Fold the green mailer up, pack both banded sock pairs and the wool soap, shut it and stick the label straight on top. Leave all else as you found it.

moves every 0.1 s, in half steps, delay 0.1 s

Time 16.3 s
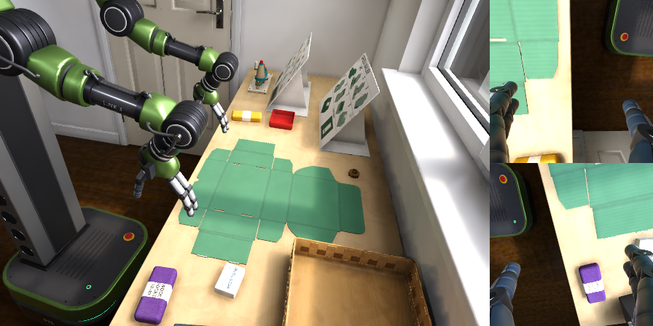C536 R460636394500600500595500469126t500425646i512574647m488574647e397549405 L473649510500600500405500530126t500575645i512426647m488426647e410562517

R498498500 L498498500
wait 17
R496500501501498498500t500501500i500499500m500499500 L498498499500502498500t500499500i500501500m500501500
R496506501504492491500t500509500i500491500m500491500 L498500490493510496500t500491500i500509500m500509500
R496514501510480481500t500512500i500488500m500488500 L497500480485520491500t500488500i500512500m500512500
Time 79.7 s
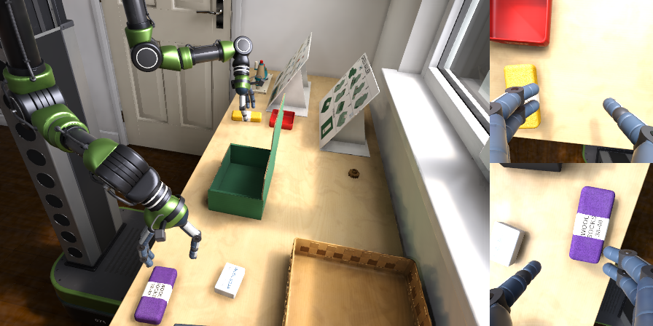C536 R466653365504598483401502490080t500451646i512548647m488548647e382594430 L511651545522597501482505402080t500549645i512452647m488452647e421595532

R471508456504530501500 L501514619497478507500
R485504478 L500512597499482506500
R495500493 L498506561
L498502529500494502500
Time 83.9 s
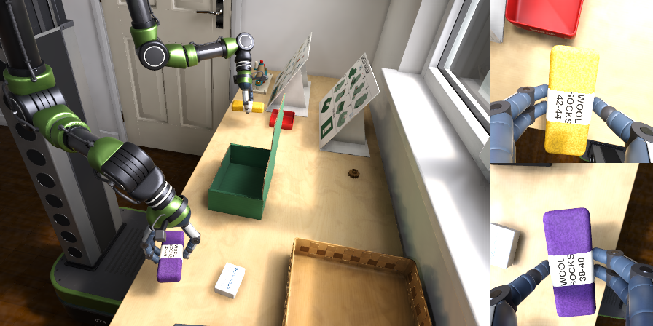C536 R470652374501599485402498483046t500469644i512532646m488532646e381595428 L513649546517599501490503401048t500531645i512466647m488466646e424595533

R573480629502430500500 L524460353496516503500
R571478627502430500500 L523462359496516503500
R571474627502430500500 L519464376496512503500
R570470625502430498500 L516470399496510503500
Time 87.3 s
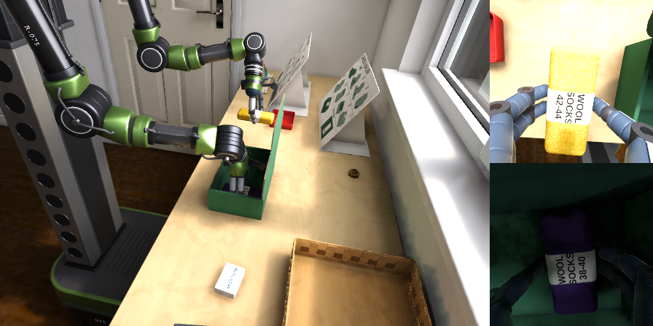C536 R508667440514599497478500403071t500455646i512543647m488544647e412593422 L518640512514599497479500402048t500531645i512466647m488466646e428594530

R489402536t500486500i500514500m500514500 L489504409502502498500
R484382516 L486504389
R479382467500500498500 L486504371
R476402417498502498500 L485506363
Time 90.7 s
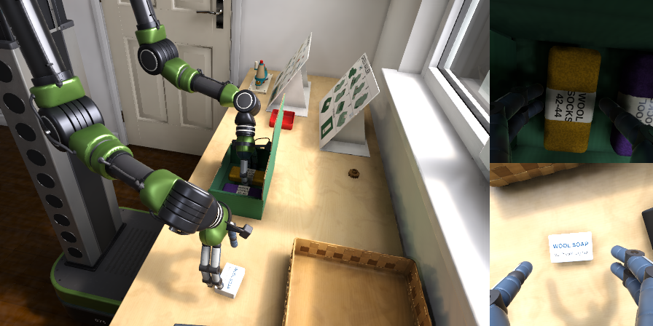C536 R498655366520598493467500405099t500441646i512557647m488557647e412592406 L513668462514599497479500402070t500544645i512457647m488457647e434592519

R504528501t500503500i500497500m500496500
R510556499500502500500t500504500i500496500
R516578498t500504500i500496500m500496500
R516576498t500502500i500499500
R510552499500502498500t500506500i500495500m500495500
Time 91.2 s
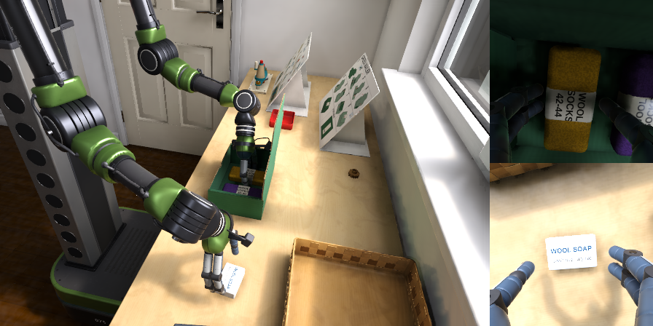C536 R500664366519598493467500406091t500445646i512554647m488553647e416590403 L513668462514599497479500402070t500544645i512457647m488457647e434592519

Rt500502500i500499500m500498500
Rt500506500i500495500m500495500
R496500503t500503500
Rt500504500i500495500m500495500
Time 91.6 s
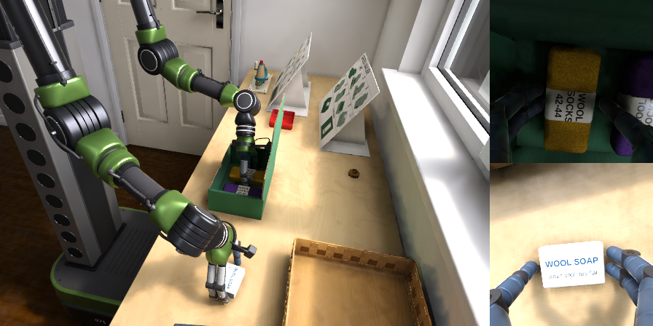C536 R501669366520598493466500406085t500449646i512551647m488551647e417590402 L513668462514599497479500402070t500544645i512457647m488457647e434592519

Rt500504500i500495500m500495500
Rt500504500i500495500m500495500
Rt500504500i500495500m500494500
Rt500505500i500495500
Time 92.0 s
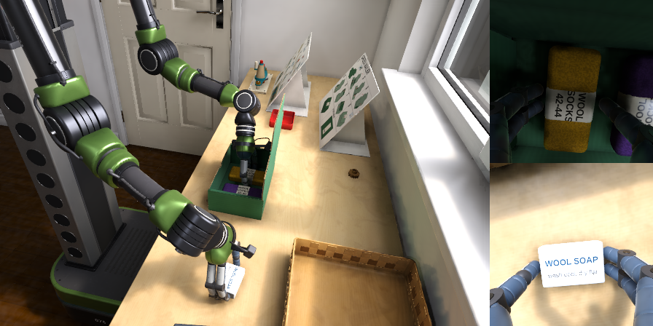C536 R501669366520598492466500406074t500455646i512545647m488547646e417590403 L513668462514599497479500402070t500544645i512457647m488457647e434592519

Rt500499500i500501500m500494501
Rt500499500i500501500
hold
Rm500495500
hold
Rm500500499
Rt500504500i500497500m500497500
Rt500510499i500493500m500493500
Rt500513498i500490499m500490500
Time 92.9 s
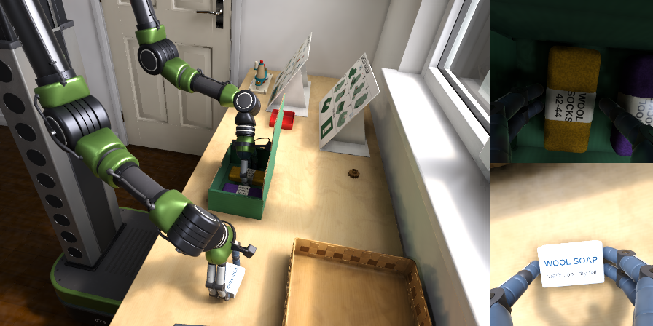C536 R501669366520598492466500406072t500456646i512545647m488545646e417590403 L513668462514599497479500402070t500544645i512457647m488457647e434592519

Rt500511499m500489500
Rt500512499i500488499m500487500
hold
hold
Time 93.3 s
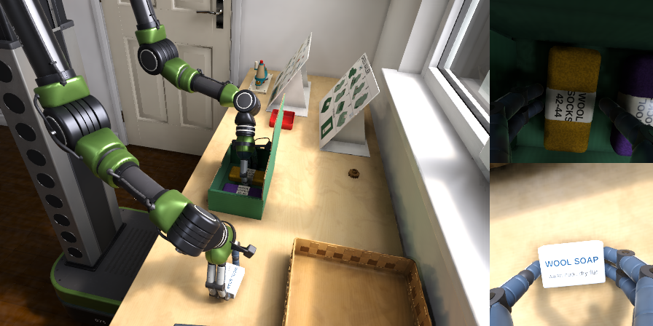C536 R501669366520598492466499406070t500457645i512544647m488545646e417590403 L513668462514599497479500402070t500544645i512457647m488457647e434592519

R494472503m500487499 L498470502
R487442508 L498436500
R470410516497504496500 L498396500
R452396531495508495500 L496374503499504496500t500495500i500504500m500504500
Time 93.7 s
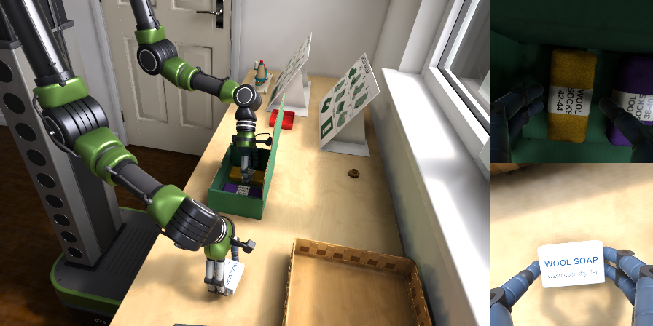C536 R500664366520598493466500406070t500457645i512544647m488544646e415590404 L513662462514599497479500402070t500544645i512457647m488457647e433593520

R435404558491510491500 L495362511501518482500t500488500i500512500m500512500
R431420584490510489500 L497366521503536461500t500488500m500512500
R449448614493504493500 L494390531506554441500t500488500i500512500m500512500
R477470635498496498500 L493418537506568426500t500498500i500502500m500501500
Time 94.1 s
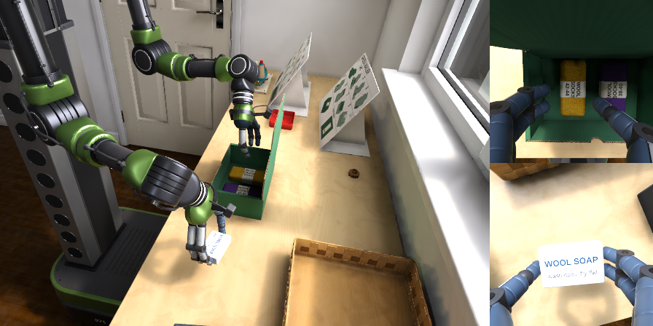C536 R488647379525596486460497408070t500457645i512544647m488544646e396595418 L513636464532595494463507407046t500532645i512468647m488469647e425594523

R500482643501490504500 L493442539509574420500t500494499i500505499m500504499
R508484644505486505500 L496456541511578418500t500498500i500502500m500502500
R510482644505482505500 L498460541513578417500t500495499i500505499m500505499
R512480642505482505500 L498462543517578417500t500498501i500503500m500502500
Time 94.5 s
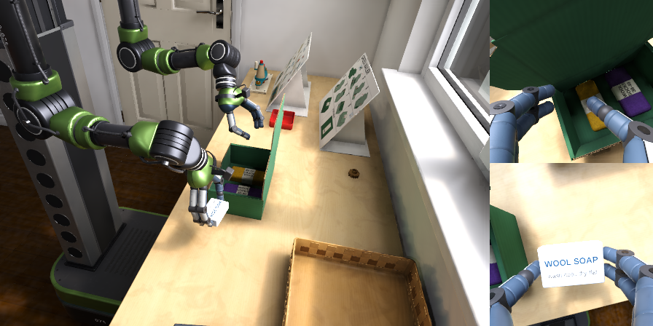C536 R489645401523597488466496406070t500457645i512544647m488544646e390595422 L513628470563574478438532428039t500528645i512472647m488472646e413595530

R522484642505482505500 L498460543520576416500t500499500
R538490638507484505500 L498458543525574418500t500494499i500505499m500505499
R561498629507488503500 L500460542529572417500t500499500i500501500m500501500
R581508614 L506460542533572417500t500495499i500504499m500504499
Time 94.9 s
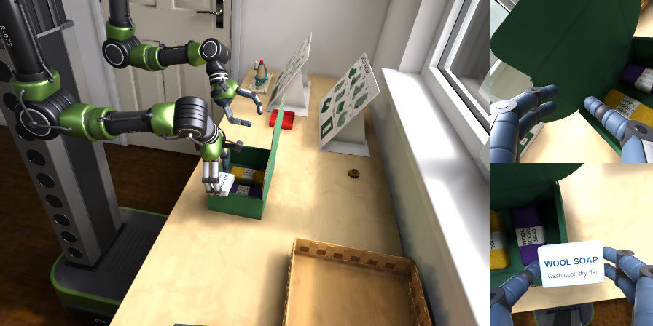C536 R494643425521597492476497403070t500457645i512544647m488544646e391595421 L513620477577543452439570464031t500524645i512476646m488475646e400594534

R577544590504496501500 L512466541537572418500t500502501i500499501m500500501
R562578564 L517470538541572421500
R537596535 L525478533546572423500t500503501
R520588513 L531482530548572425500
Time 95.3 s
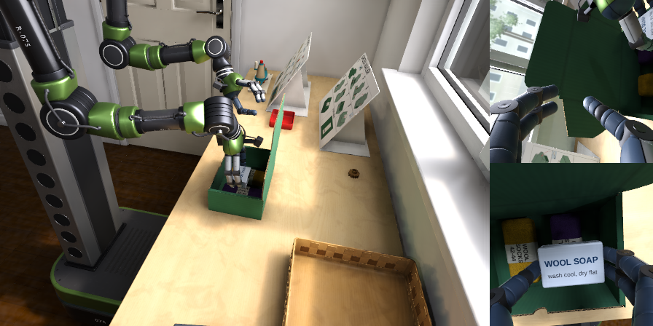C536 R507653440519598494478499402070t500457645i512544647m488544646e405594422 L516613484562519424479598508032t500525645i512476647m488476647e399594530

R508558501 L538488527550572426500
R502530498502500498500 L542492524552572428500
L546496522555572430500
L545496520557572431500
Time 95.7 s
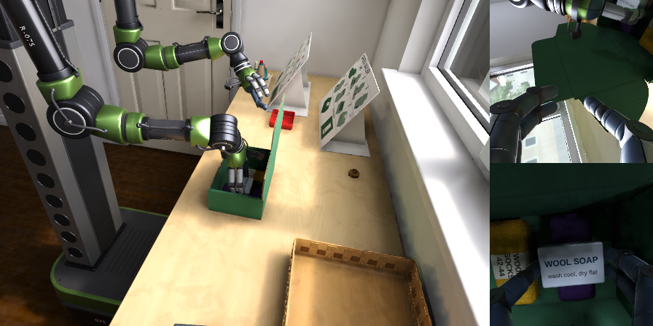C536 R508661441520598495478500402070t500457645i512544647m488544646e407594422 L523612488534523409531589534032t500525645i512475647m488475647e413595529

L547494520559572433500
L545494518559572435500
L543492516562572437500
L540492514562572437500
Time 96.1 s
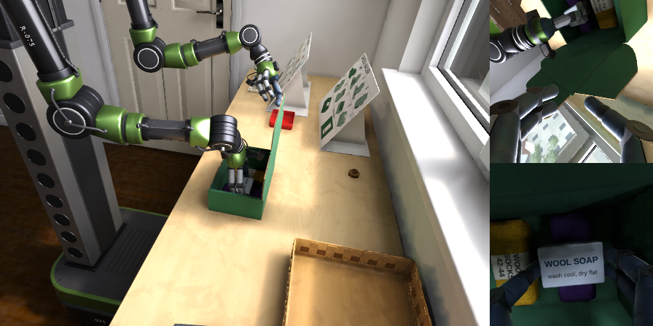C536 R508661441520598495478500402070t500457645i512544647m488544646e407594422 L531612491508547412577553536032t500525645i512475647m488475647e428594530

L540492514562570437500
L536494513558566441500
L532494512551556448500
Rt500509499i500492499m500491499 L523496509541546460500
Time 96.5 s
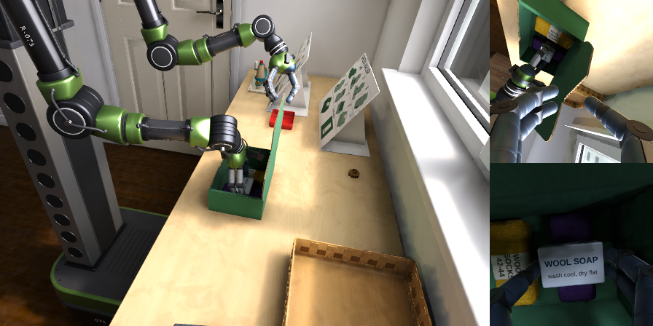C536 R508661441520598495478500402070t500457645i512544647m488544646e407594422 L538611494498574433599513511032t500525645i512475647m488475647e438592529

Rt500503500i500497500m500497500 L513496506525528474500
Rt500499500i500501500m500501500
Rt500498500i500502500m500502500 L500498500503504495500
Rt500497500i500504500m500503500
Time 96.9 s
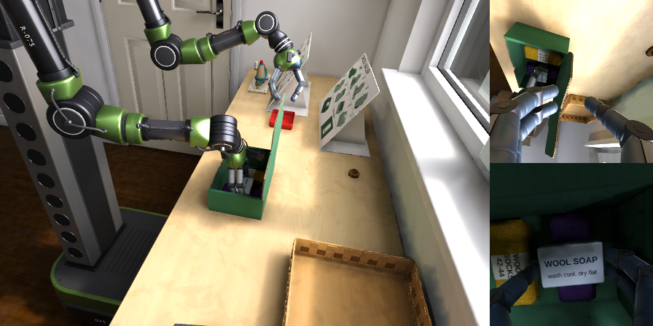C536 R508661441520598495478500402073t500455645i512545647m488545646e407594422 L540611495499581441600501499032t500525645i512475647m488475647e440592529

Rt500496500i500504500m500504500
Rt500493500i500506500m500506500
Ri500504500m500504500
hold
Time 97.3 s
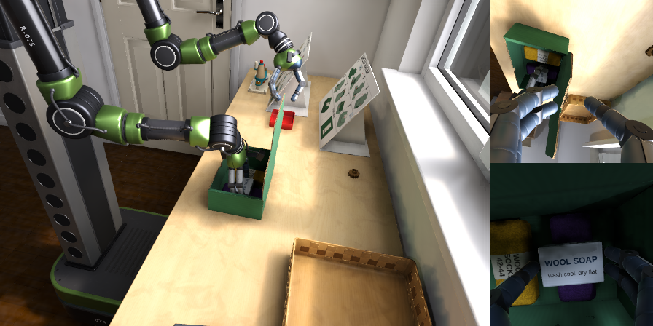C536 R508661441520598495478500402085t500448645i512551647m488551646e407594422 L540611495499581442600501499032t500525645i512475647m488475647e440592529

Rt500499500m500501500
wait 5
R498500498
hold
hold
R498470498
R498438498
R498400498497496496500
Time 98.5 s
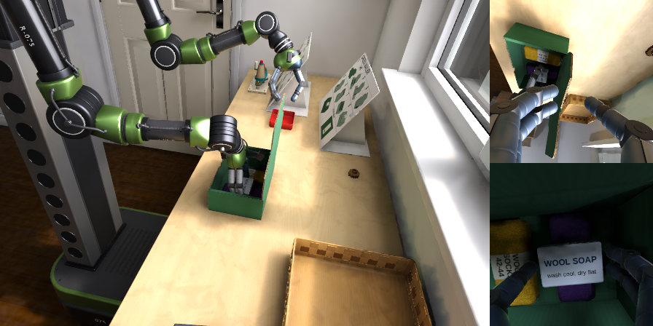C536 R508659441520598495478500402087t500447645i512551647m488551646e406594422 L540611495499581442600501499032t500525645i512475647m488475647e440592529

R495382497495490491500t500505500i500496500m500495500
R490380487482470472500t500513500i500488500m500488500
R485392478471450454500i500488500m500488500
R480416471461434441500t500512500i500488500m500488500
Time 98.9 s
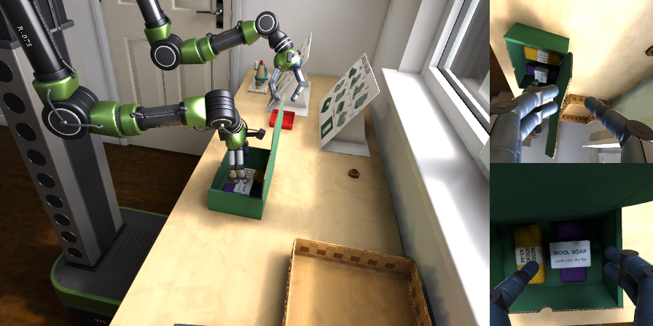C536 R507640439530595492488496401072t500455645i512544647m488544646e400595422 L540611495499581442600501499032t500525645i512475647m488475647e440592529

R479436467457428435500t500512500i500488500m500488500
R479452465454426434500t500512500i500488500m500488500
R481460462452426434500t500507500i500492500m500493500
R481462462451426436500t500504499i500497499
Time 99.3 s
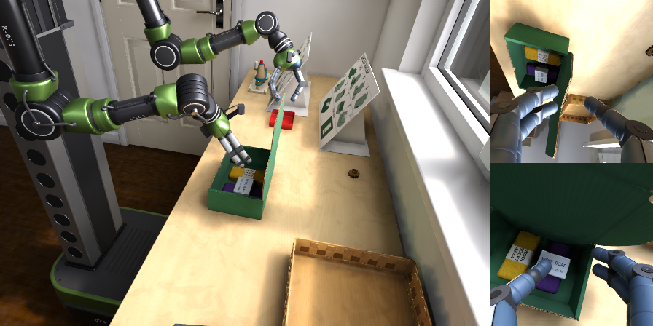C536 R505629434563577491519473406047t500468645i512532647m488532647e388595421 L539611495499581442600501499032t500525645i512475647m488475647e440592529

R481462462447428439500t500503500i500497500m500497500
R481460462443428439500t500502500i500498500m500498500
R482458460439430440500t500506499i500495499m500495499
R486460460435430442500t500501500i500499500m500499500
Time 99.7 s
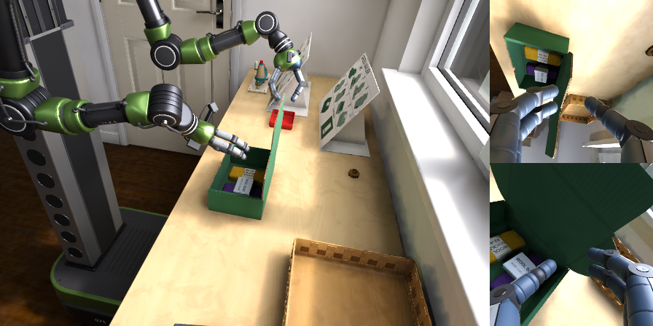C536 R502621427590543508539431439037t500473645i512527646m488527647e373593424 L540611495499581442600501499032t500525645i512475647m488475647e440591529

R490464459434432445500t500505499i500496499m500496499
R496470460432432447500t500499501i500499501m500499501
R504474459430432449500t500503500i500498500m500498500
R513480460429430452500t500498501i500500501m500500501
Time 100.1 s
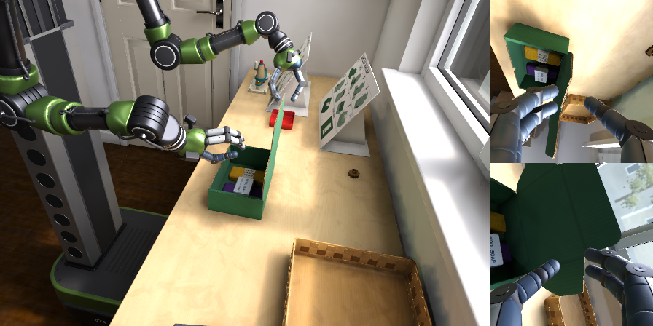C536 R501615421592523531530407480031t500476645i512524646m488524646e373593427 L539611495499581442600501499032t500525645i512475647m488475647e440591529

R520486459427430456500
R527492460425430458500
R531494461424432460500
R531494461422432463500
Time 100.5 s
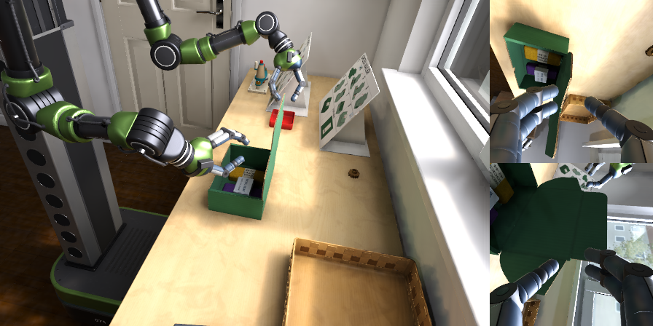C536 R504612415579518559501404529032t500475646i512524647m488524647e384595425 L540611495499581442600501499032t500525645i512475647m488475647e440591529

R531494463420432465500
R531494465421432467500
R532494467421430469500
R532494467421430469500
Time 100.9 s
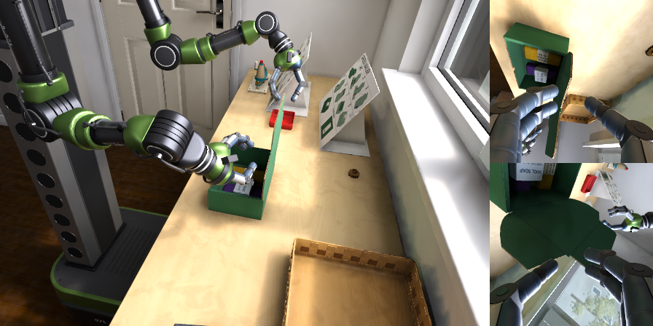C536 R510611409556536575462431561033t500475646i512524647m488524647e397595418 L540611495499581442600501499032t500525645i512475647m488475647e440592529

R530494469421432471500
R528494472423434470500
R527494474426438474500
R523494477436446477500
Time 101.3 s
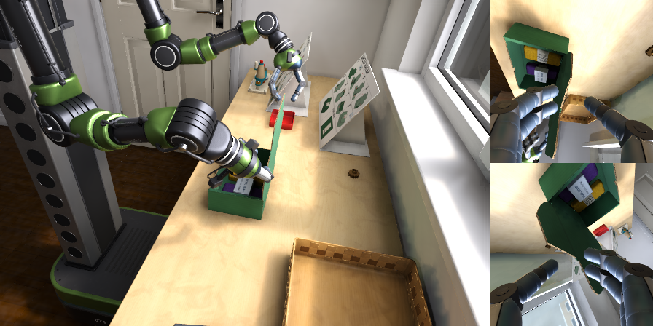C536 R515611403534563570427471561033t500475646i512524647m488524647e408593413 L540611495499581442600501499032t500525645i512475647m488475647e440592529

R518494481449456481500
R509496489468472488500
hold
hold
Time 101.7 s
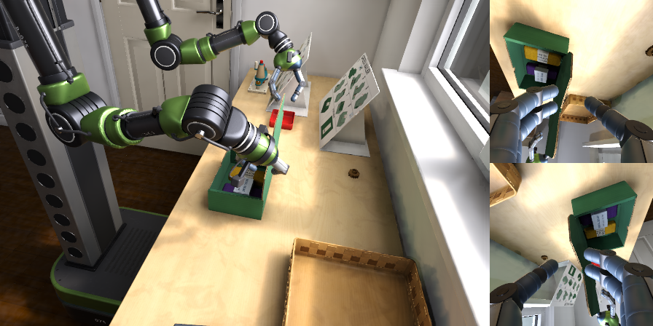C536 R518611399524581554409499542033t500475646i512524647m488524647e414592411 L540611495499581442600501499032t500525645i512475647m488475647e440592529

hold
R498498500500500498500
hold
hold
R503524518t500505500i500495500m500495500 L496522484t500496500i500505500m500504500
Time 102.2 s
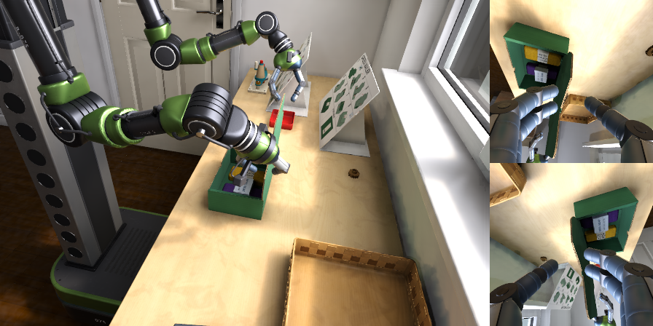C536 R518611399524581553409500541033t500475646i512524647m488524647e414592411 L540611495499581442600501499032t500525645i512475647m488475647e440592529

R507548535i500494500m500494500 L493546467t500495500i500506500m500505500
R511568549t500505500i500494500m500494500 L491566453t500495500i500506500m500505500
R511566547t500505500i500494500m500494500 L491566453t500495500i500506500m500505500
R507546533t500505500i500494500m500494500 L493548467t500495500i500506500m500505500
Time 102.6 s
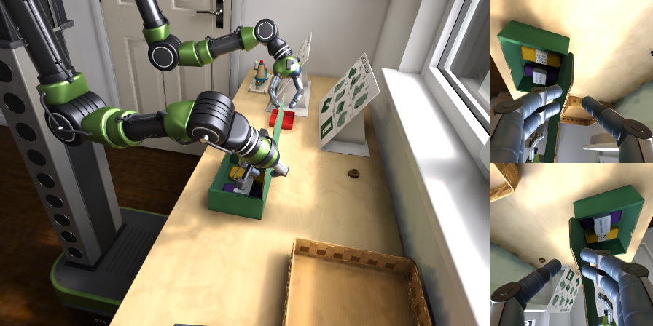C536 R520618403524581553409500541023t500479646i512519647m488519647e412593413 L539618490499581442600501499024t500521645i512480647m488480647e438592528

Rt500505500i500494500m500494500 Lt500495500i500506500m500505500
Rt500505500i500494500m500494500 Lt500495500i500506500m500505500
Rt500505500i500494500m500494500 Lt500495500i500506500m500505500
Rt500505500i500494500m500493500 Lt500495500i500506500m500505500
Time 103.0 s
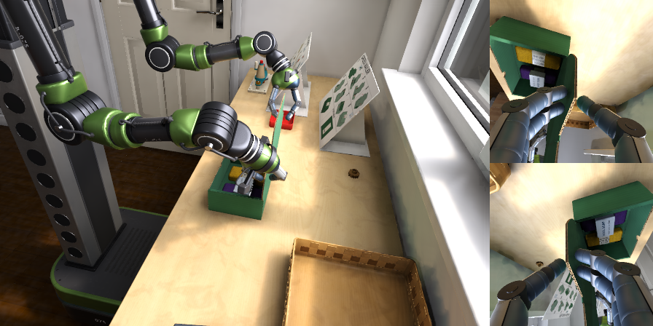C536 R521624408524581553409500541010t500485646i512512647m488513647e411593414 L538624486499581442600501499011t500515645i512487647m488485647e436592527

Rt500506500i500494499m500493499 Lt500495500i500506500m500506500
Rt500506500m500498499 Lt500495500i500505500m500506500
Rt500507496i500495497m500493496 Lt500495500i500504499m500501499
Rt500514492i500489495m500486493 Lt500493497i500507497m500506497
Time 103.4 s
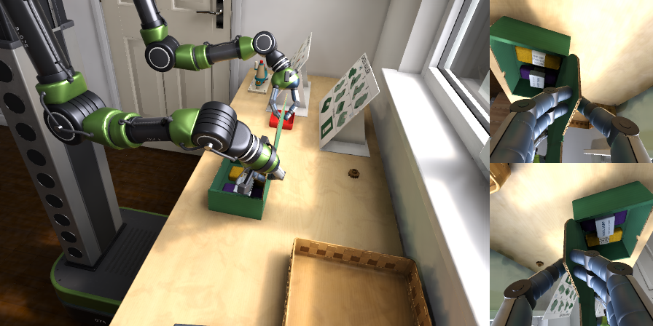C536 R521624407524581553409500541000t500490647i512506647m488509648e411593414 L538624486499581442600501499001t500510646i512493648m488490648e436592527

Rt500519488i500484492m500481491 Lt500486492i500512494m500512494
Lt500480488i500517491m500518492
R496498501500504500500 L496498501500496500500m500517492
R484498504500524502500t500518490 L484498502500478500500i500517491
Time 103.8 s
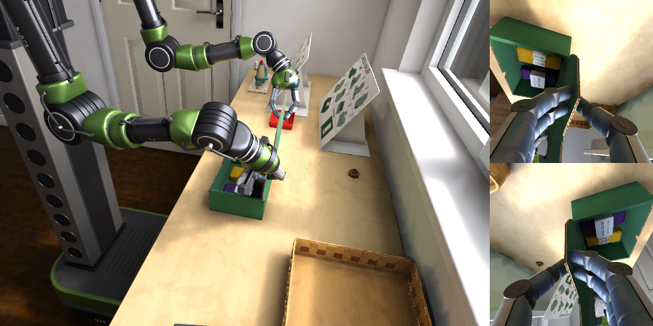C536 R521624408524581553409500541000t500492644i512505646m488508647e411593414 L538624486499581442600501499000t500508645i512494647m488491646e436592527

R473498510500544502500i500486493 L470498502500458500500
R462498517501560504500 L456498502502440502500
R459498524501566506500 L451498497503434506500
R460500528501568508500 L452500491501432508500
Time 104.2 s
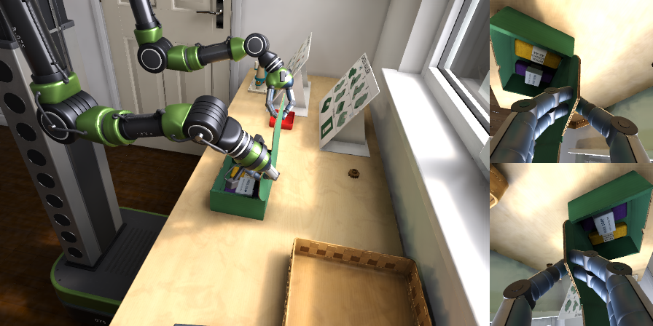C536 R518624409533581548419498559000t500491644i512504646m488508647e403594418 L535624486510581443598502519000t500508645i512495646m488491646e428594527

R466502531503570510500 L458500486499432510500
R471504534506570511500 L459502482500430512500
R475504538508570511500 L460504477498430512500
R475506540509568509500 L462506473496430513500
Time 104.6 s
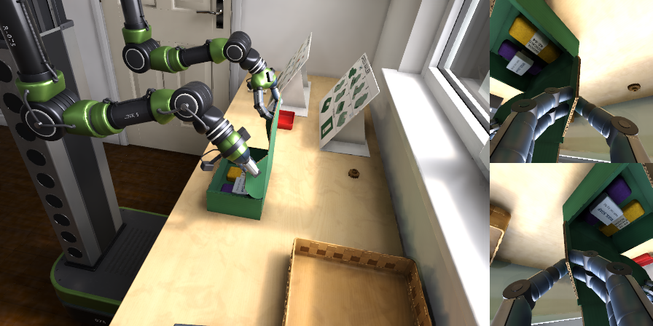C536 R511624413546583532450494586000t500491644i512504646m488506646e394595421 L528624485527583451582507557000t500508645i512495646m488492646e418595528

R478510542511568507500 L461508469491432511500
R476514546513568504500 L459512467489432508500
R472520546514564498500 L455520466486438504500
R459534542510546488500 L446532477487456492500i500519490m500513494
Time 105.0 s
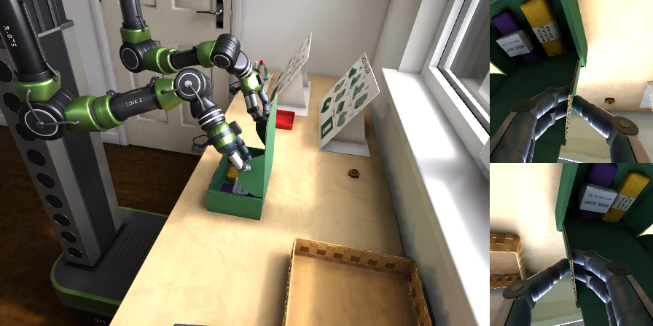C536 R507625420554583515494486599000t500492644i512506646m488506646e392595421 L521625480543582463547515587000t500507644i512493647m488493645e416595528

R448548532505524477500t500517491i500483491m500485493 L440546490487476480500
R443560524498508468500 L437560501488492469500
R444570518492502461500 L440570506488500461500t500483491i500522488m500512495
R451576513492498455500 L449578507490502455500
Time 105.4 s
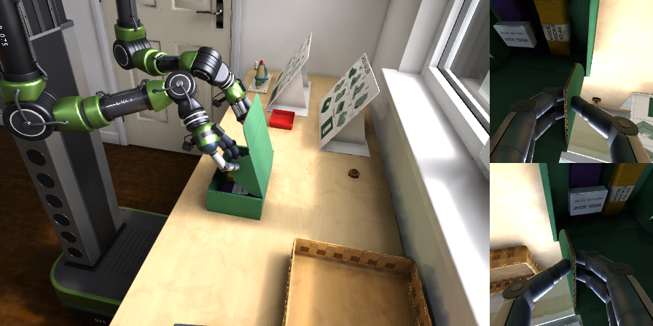C536 R499632425568573507508484598000t500493643i512507647m488506646e377594418 L512631479559572465535517592000t500506643i512492648m488493645e403594538

R459580510489498451500t500516492i500481489 L456584506489502453500
R465582507489498449500 L465586507489502451500
R471578506489498453500 L473582506489504453500t500484493i500523488
R480556505493496467500 L480562503492504469500
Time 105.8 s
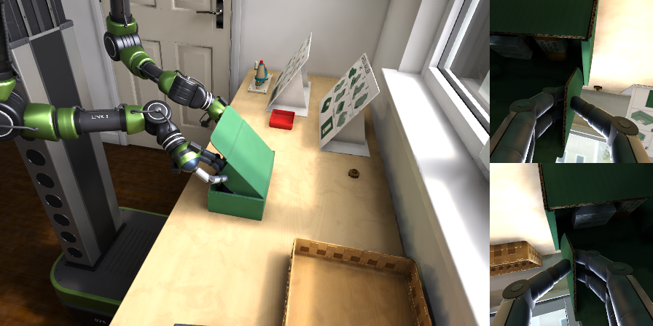C536 R492644426587549502504489599000t500492643i512507647m488505646e367592412 L505643481578549461539511591000t500506643i512492648m488493646e397592547

Rt500512495i500485492m500490496 L490536499496504484500t500489495i500518491m500510496
Rt500504499i500495498m500496499 Lt500496498i500506497m500504499
Rt500499500i500501500m500501500 Lt500500499i500499500m500499500
R500502502t500498500i500502500m500502500 Lt500501500i500498500m500498500
